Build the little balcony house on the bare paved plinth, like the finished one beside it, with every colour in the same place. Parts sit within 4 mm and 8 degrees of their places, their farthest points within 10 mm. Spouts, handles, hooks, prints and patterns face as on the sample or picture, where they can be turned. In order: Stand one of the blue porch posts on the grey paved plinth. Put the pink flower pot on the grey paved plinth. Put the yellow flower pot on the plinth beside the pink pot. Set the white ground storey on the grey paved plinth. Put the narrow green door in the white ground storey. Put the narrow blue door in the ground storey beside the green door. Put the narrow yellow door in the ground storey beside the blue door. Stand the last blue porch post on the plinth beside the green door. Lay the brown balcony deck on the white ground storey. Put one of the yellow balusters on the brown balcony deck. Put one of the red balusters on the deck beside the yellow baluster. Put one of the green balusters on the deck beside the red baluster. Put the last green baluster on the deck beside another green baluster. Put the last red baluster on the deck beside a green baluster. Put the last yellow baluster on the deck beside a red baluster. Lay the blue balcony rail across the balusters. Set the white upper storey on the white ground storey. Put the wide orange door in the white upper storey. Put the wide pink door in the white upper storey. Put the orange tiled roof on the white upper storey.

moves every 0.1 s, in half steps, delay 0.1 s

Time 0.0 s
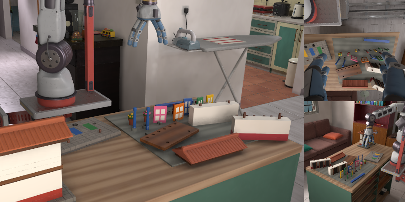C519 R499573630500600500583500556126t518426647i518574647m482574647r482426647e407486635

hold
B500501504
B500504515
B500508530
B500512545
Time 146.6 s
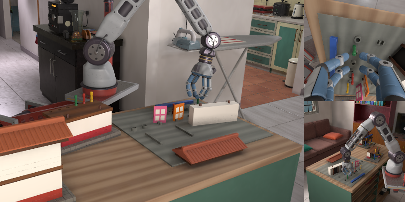C519 R555636652481596482570500428023t519481646i518519647m482520646r482480647e503505670

R500506500
hold
hold
Rt500503500i500497500m500497500r500503500
Rt500504500i500495500m500496500r500505500
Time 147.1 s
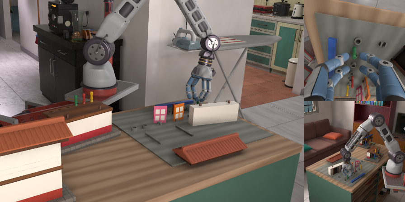C519 R555638652481596482570500428022t519481646i518519647m482519646r482481647e505506670

Rt500504500
Rt500504500i500495500m500496500r500505500
Rt500504500i500495500m500496500r500505500
Rt500504500i500495500m500496500r500505500
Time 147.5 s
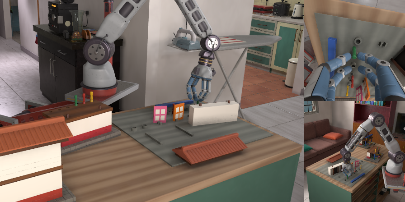C519 R555638652481596482570500428010t519487646i518513647m482515646r482487647e505506670

Rt500504500m500496500
Rt500501500i500497499m500499500r500502499
Rt500504498i500492497m500495498r500506497
Rt500507496i500487494m500490495r500510495
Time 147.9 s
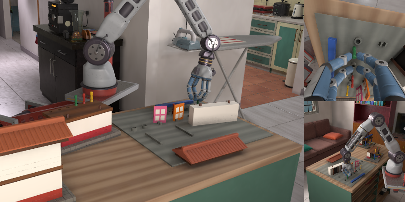C519 R555638652481596482570500428007t519488647i518511647m482511646r482491646e505506670

Rt500508496i500487494m500490495r500510495
Rt500509497i500487495m500492497r500508497
Rt500509497
hold
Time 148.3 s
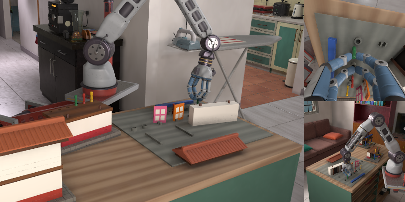C519 R555638652481596482570500428005t519489646i518510646m482507644r482495644e505506670

Ri500487494
R500492500
R498478500
R489468493
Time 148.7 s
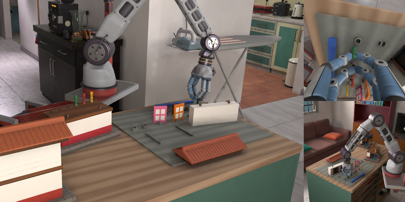C519 R555636652481596482570500428005t519489646i518510646m482507644r482495644e503505670

R472464480
R449464466
R428462453i500488495m500494497r500506497
R416462444
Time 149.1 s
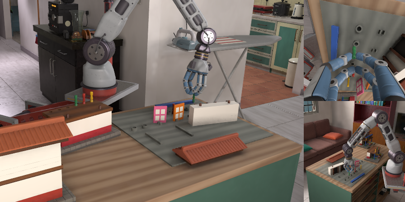C519 R548630647481597482570500428005t519489646i518510646m482507644r482495644e497501669

R411464440
R417468432
R426468423
R434468415500500502500
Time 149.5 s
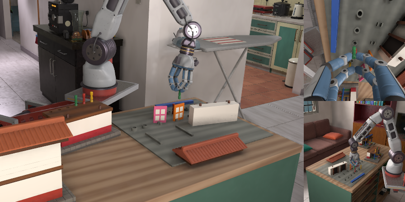C519 R528621632481597482570500428005t519489646i518510646m482507644r482495644e477492664

R437470410
R435472410
R432472413
R428472417
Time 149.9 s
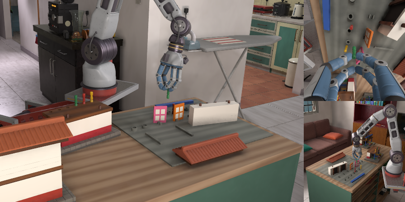C519 R515615613481597483570501428005t519489646i518510646m482507644r482495644e467490661

R424472421
R419474428
R413474432
R409474436
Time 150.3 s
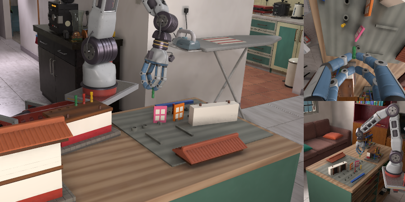C519 R498610598481597483570501428005t519489646i518510646m482507644r482495644e458488661

R404474443
R400474449
R399474455
R397474461
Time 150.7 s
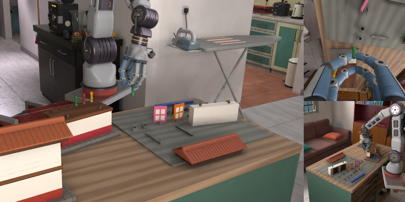C519 R477604587481597483570501429005t519489646i518510646m482507644r482495644e450487663

R395472467
R394470476
R392470482500500502500
R394472476
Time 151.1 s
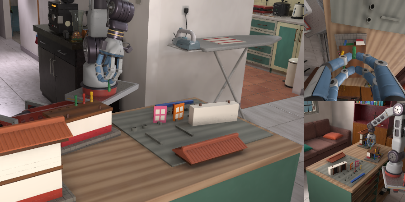C519 R455598581481597483570501429005t519489646i518510646m482507644r482495644e445486669

R401474457
R406484443
R407494436
R420508444
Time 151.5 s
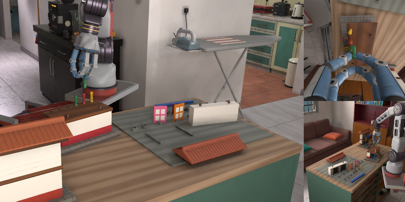C519 R437595572481597483570501429005t519489646i518510646m482507644r482495644e444486667

R443520458
R466536476
R483552489
R494556496
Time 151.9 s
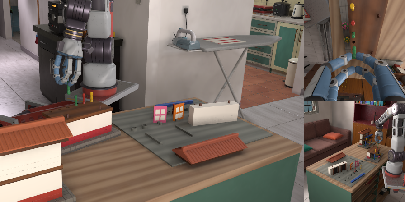C519 R426602565481597483570501429005t519489646i518510646m482507644r482495644e442488654

R498548498
R500532500
hold
R502504500
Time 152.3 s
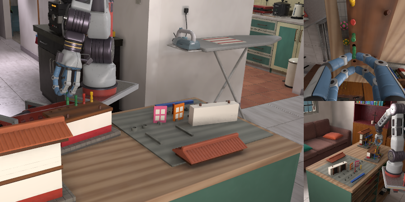C519 R426609565481597483570501429005t519489646i518510646m482507644r482495644e442489650

R500500500
hold
R500502500
R500506502
R498508502
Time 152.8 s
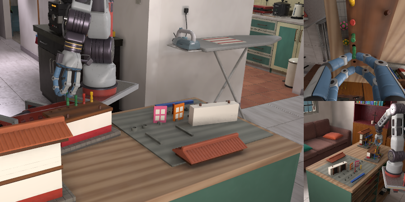C519 R426610565481597483570501429005t519489646i518510646m482507644r482495644e442489650

R498510502
R500512500
R500512500
R500512500
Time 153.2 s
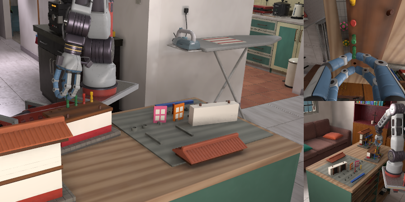C519 R426612565481597483570501428005t519489646i518510646m482507644r482495644e442489649

R500512500
R500510500
R500506500
hold
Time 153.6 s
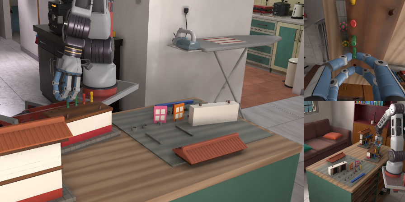C519 R426614565481597483570501429005t519489646i518510646m482507644r482495644e442490647

hold
R500500500t500504498i500494498m500497499r500503499
Rt501500500i500499500m500499500r500501500
R500498500t500499500i500501500m500501500r500499500
hold
Rt500499500i500501500m500501500r500499500
R500498500m500501500r500499500
R500490500t500495499i500505499m500505500r500495500
